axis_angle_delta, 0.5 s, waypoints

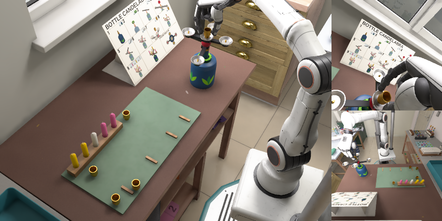R 472 -342 1059, 1 1 -100, 91 -42 0, 8, tips 4 46 177, 39 87 178, 9 63 95, -14 59 85, -31 58 76. Camera 188 834 1934, 24 -62 -75, -93 -37 1

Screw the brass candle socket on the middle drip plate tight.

position: 0.0 0.0 0.1; rotation: 0.40 -0.39 0.83 0.4; gripper: 0.0; thumb: 1.3 1.6 -0.1; index: -0.6 -1.7 -0.4; middle: 0.0 0.0 0.3; ring: 0.0 0.0 0.1; little: 0.0 0.0 0.1
